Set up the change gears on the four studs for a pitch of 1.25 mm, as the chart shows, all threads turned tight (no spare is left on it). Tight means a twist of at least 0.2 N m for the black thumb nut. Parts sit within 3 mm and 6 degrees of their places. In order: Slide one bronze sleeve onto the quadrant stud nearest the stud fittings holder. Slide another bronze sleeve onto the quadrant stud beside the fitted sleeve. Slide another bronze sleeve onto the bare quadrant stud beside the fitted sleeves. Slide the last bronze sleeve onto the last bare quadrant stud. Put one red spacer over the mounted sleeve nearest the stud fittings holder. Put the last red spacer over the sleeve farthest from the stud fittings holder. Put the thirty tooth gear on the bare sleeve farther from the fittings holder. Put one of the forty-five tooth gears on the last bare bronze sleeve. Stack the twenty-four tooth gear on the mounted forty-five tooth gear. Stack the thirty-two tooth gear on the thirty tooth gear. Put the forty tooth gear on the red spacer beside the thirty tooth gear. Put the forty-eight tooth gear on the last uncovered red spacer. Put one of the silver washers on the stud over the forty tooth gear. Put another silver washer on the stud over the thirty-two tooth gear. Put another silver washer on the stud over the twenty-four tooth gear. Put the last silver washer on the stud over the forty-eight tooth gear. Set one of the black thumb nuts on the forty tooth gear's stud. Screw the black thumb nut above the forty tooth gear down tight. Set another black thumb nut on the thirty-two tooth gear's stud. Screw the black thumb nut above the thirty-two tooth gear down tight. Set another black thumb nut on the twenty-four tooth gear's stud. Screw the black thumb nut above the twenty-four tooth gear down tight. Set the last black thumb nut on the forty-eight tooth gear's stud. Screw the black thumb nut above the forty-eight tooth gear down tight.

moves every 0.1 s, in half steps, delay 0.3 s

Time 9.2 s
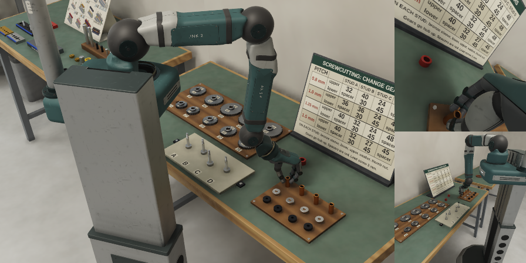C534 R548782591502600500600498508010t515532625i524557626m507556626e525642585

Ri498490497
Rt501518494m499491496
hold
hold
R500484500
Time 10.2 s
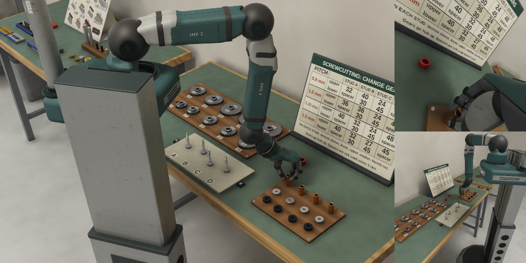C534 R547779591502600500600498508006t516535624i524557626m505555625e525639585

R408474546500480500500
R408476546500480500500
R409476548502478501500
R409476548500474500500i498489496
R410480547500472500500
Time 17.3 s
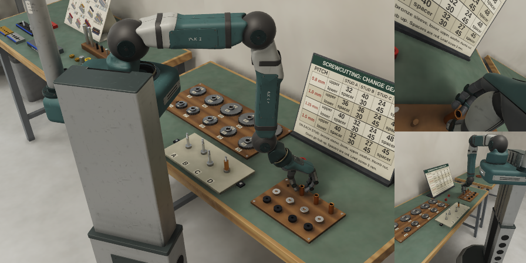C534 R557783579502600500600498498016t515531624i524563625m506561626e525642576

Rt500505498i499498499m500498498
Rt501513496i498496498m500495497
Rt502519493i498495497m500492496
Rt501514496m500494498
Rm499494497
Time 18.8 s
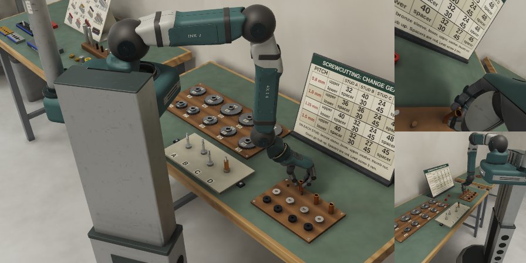C534 R555777580502600500600498499007t516535624i524558625m506556625e525637577

R414480556500482500500
R414480556500480500500
R414480556502478501500
R413480557502476501500
R415482558502474501500
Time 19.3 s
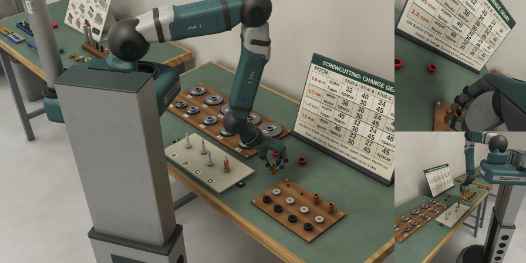C534 R534769594503600500599497513007t515536624i524558625m506557625e524631589

R413482557500472500500
R414484556499470502500
R414492556499466502500
R414500556502466501500
R418506553502466501500
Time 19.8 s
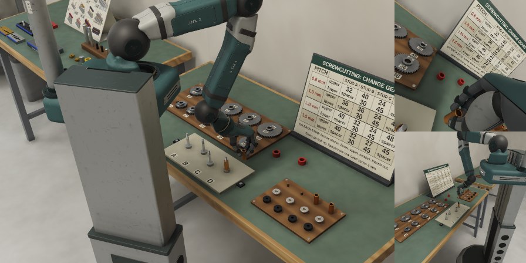C534 R511764609503600501593497536007t515536624i524558625m506557625e519632608

R427510548500466500500
R443510539500472500500
R457508528502480501500
R477504515t501514495i498492497m500493497
hold
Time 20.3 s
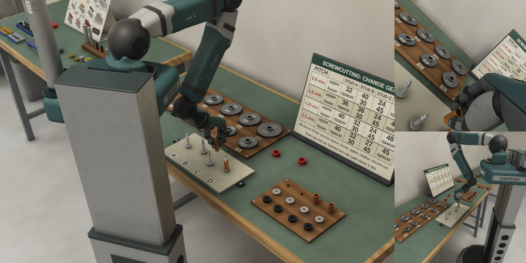C534 R489764623502600501577498564007t515536624i524558625m506557625e506638632

Rt500511496i499494498m500495498
hold
Rt500512496
R500508500
R502518501
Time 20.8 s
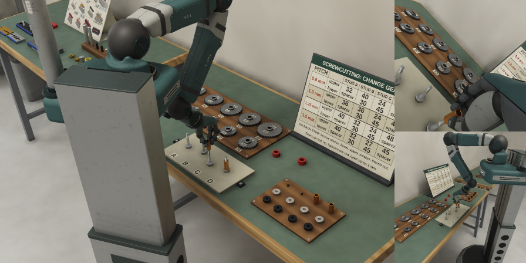C534 R483765627502600502571498570007t515535624i524558625m506557625e500640638

R502526501
R500532500
R498540499
R500542500
R500540500
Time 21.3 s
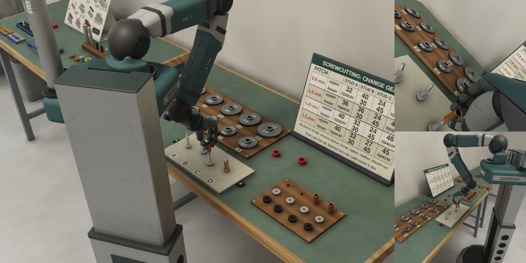C534 R484768627502600502571498570007t515535624i524558625m506557625e500643638

R500534500
R500520500
hold
Rt501513496i498493498m500494498
Rt501515495i498492497m500493497
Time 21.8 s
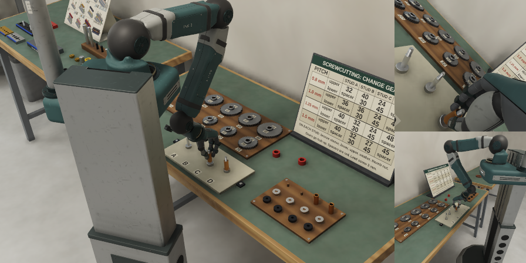C534 R483779627502600502571498570007t515535624i524558625m506557625e500654638

Rt501512496i499494497m500494497
Rt500504499i500498499m500498499
Rt500499500i500501500m500501500
Rt500497500i500503500m500503500
Rt500495500i500505500m500505500
Rt500494500i500507500m500509500
Rt500496500i500505500m500506500
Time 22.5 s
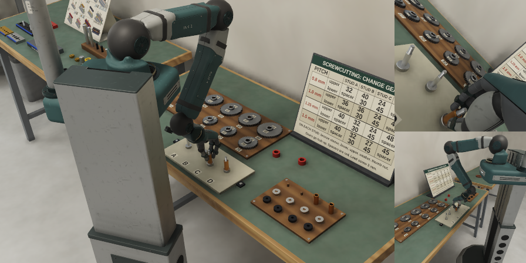C534 R483780627502600502571497570010t515533624i524559625m507558625e500654638

hold
R500498500
R500488500
R500472500
R500456500
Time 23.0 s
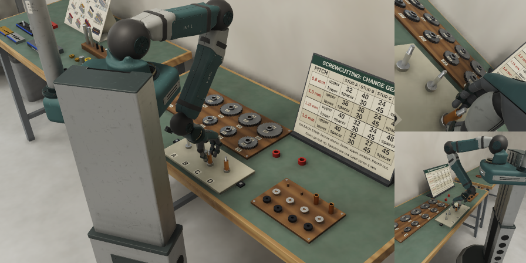C534 R483780627502600502571498570023t515528624i524566625m507566625e500654638

R505444498t500495500i500504500m500505500
R521440486500510500500
R541444471499522502500
R561466459499530502500
R572492449500534500500
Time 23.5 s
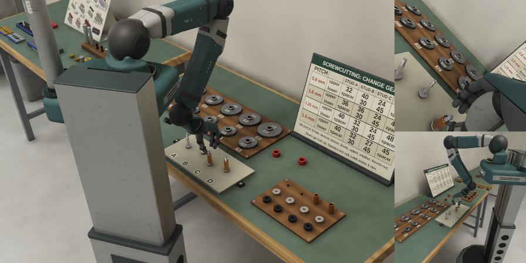C534 R484769626502600502572498570027t515526624i524568625m507568625e501646638

R579504443500536500500
R586506440500536500500
R587510438498536499500
R589514437499532497500
R590514435499530497500
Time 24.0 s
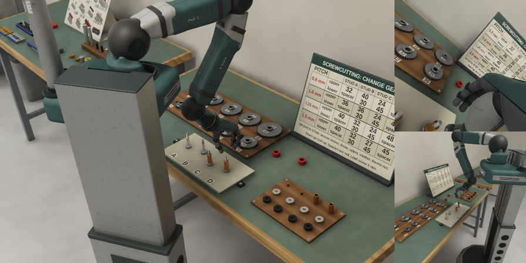C534 R502764614501600501589498545032t515523624i524570625m507571625e514635619

R590516435500528500500
R588516436500526500500
R588516436500524500500
R588516436498520499500
R588516436498518499500
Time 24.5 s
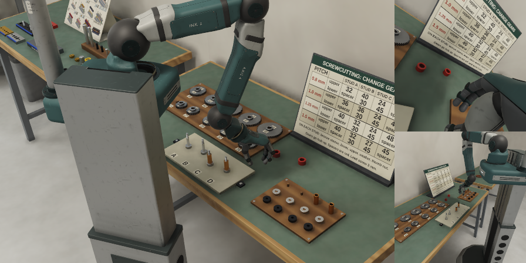C534 R526768597502600501599498517032t515523624i524570625m507571625e523632594

R586518435500518500500
R585518437500516500500
R584516439498514499500
R578514443499512497500
R561510454501510498500
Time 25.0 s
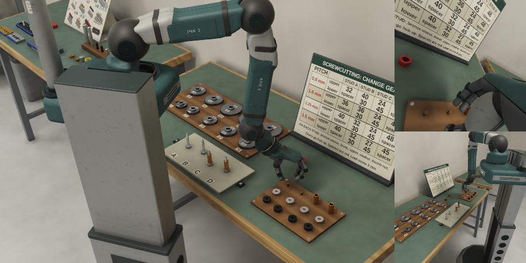C534 R550773580501600500600499498032t515523624i524570625m507571625e524632578

R543508468500506500500
R521504484
R505500494
hold
hold
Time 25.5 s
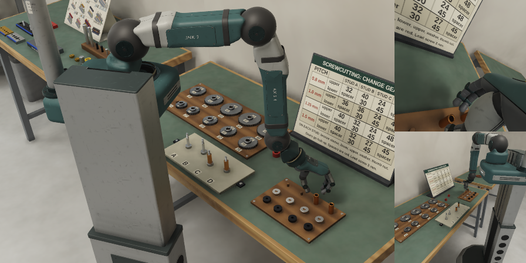C534 R566776568502600500599498489032t515523624i524570625m507571625e524636569

R498514499
R498528499
R498530499500502500500
R500524500
R500516500
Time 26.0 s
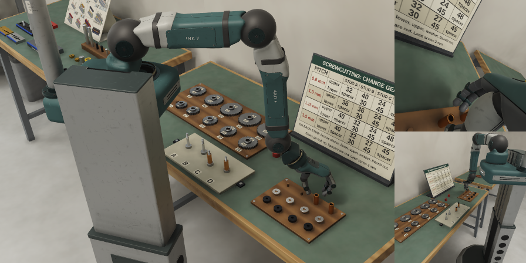C534 R566778567502600499599498489032t515523624i524570625m507571625e524638568

hold
R499500502500500500500
Rt501505500i500497500m500495500
hold
Ri500496500m500495500
Rt500503500i500497500m500495500
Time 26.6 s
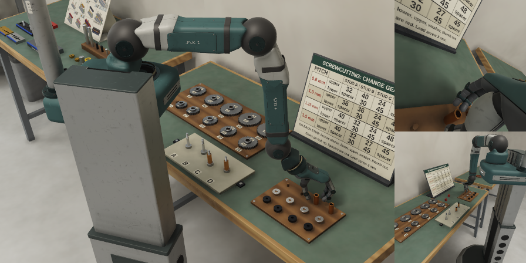C534 R566783567502600500599498489032t515523624i524570625m507571625e525643568

Rt500503500i500497500m500495500
Ri500497500m500495500
Rt500503501i500496501m500495500
Rt500503500m500495500
Rt500504500i499495500m500495500
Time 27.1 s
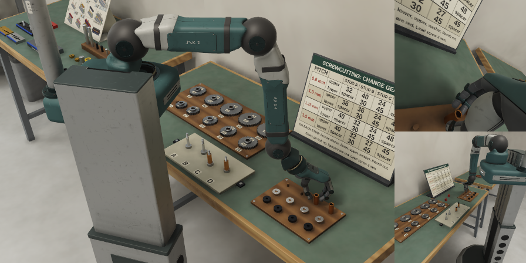C534 R566783567502600500599498489020t515529624i524565625m507563625e525643568

Rt500505500i499493500m500497500
Rt499500500m500500499
hold
Rt500509497i500497498m499494498
Rt502516495i499495497m499492497
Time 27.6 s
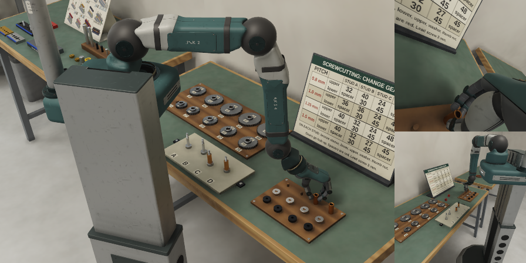C534 R566783567502600500599498489011t516532625i524559626m507557626e525643568

Rt502517495m499492497
Ri499494498
Rt502514496
hold
Ri498492497m500493497
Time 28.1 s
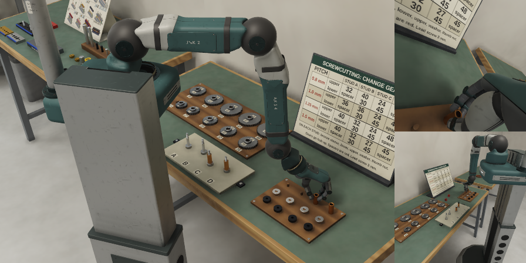C534 R566783567502600500599498489008t515534624i524557625m506556625e525643568

R500498500
R500484500
R496468503
R477456520500496500500
R454452539500492500500
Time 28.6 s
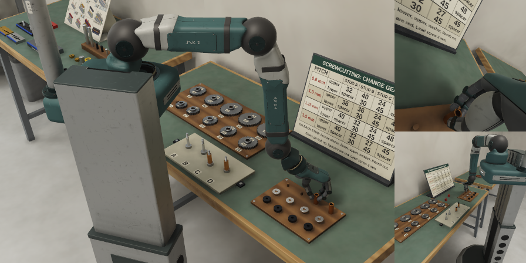C534 R566782567502600500599498489007t516535624i525557626m506555625e525643568

R434464556500488500500t501514495
R421480568500484500500t501516494i497491496m500492496
R417488573500480500500t502518493i497490496
R417488573500480500500t502519493i497489496m499491496
R416488574500478500500
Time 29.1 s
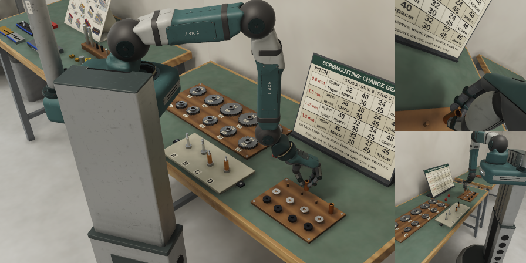C534 R557772575502600500600498494007t516535624i525557625m506555625e524632573

R416488574502476501500
R416488574502476501500
R416488574502474501500
R416488574499470502500
R415488576500468500500
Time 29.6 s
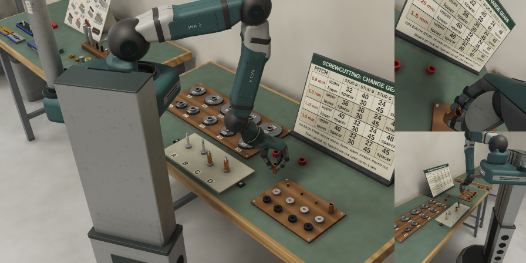C534 R535769594503600500599498514006t516535624i524558626m505554625e523630589

R415488576502466501500
R413488575502464501500
R416488574502464501500
R417488573502462501500
R418488571499462502500
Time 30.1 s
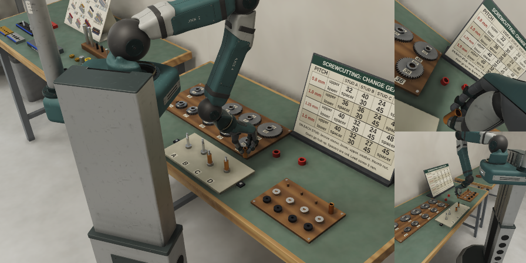C534 R512765614502600500591498542006t516535624i524558626m505554625e517631612

R421488570499462502500t501518494i498487495m500493497
R422494566502462501500
R426502564502464501500
R442514549502474501500
R463522533502484501500
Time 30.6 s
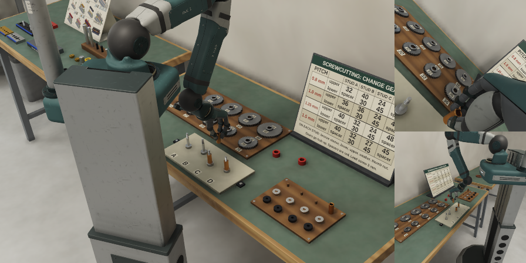C534 R491762633502600501571498571006t516535624i524558626m505554625e500630637

R481516515t500515495i497489496m500494497
R493504505500498500500t500512496i497490496m501495498
hold
R500500500500500500500
R500502500t501514495
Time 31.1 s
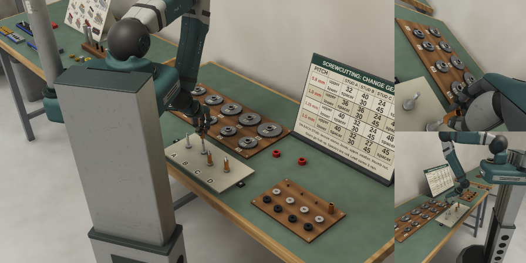C534 R478765645501600502554498584006t515535624i525557625m506554625e486633649

R502508501
R503516499t501515495m499495497
R503526499
R500534500t502516495
R500538500m500494497
